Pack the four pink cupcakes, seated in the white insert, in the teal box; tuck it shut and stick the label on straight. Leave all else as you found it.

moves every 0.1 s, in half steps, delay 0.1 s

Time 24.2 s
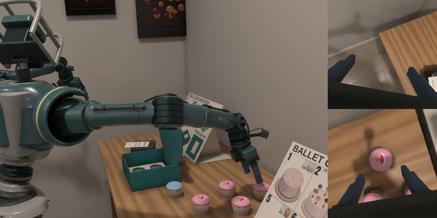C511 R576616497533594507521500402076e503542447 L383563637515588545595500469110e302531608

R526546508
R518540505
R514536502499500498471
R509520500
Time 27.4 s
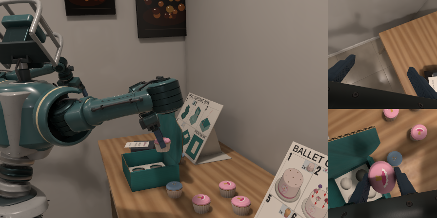C511 R495590521535594501506499400049e502530446 L383563637515588545595500469110e302531608

R471556601e508504629
R477546582503502501500e498506603
R483534561503502501500e495508573
R491518533e498510537
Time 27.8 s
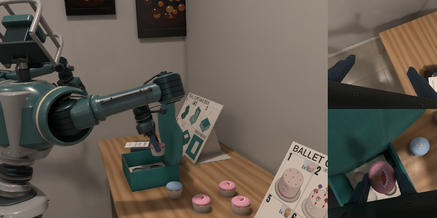C511 R490601540534594501504500400049e504529473 L383563637515588545595500469110e302531608

R496506511
hold
R498500501
R501504502
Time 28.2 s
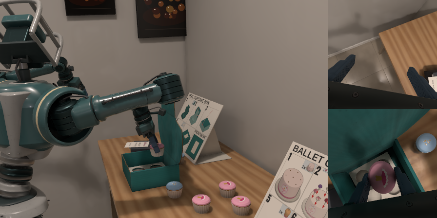C511 R489602543534594501503500400049e504530478 L383563637515588545595500469110e302531608

R506524504
R512548506
R514568507
R512578506
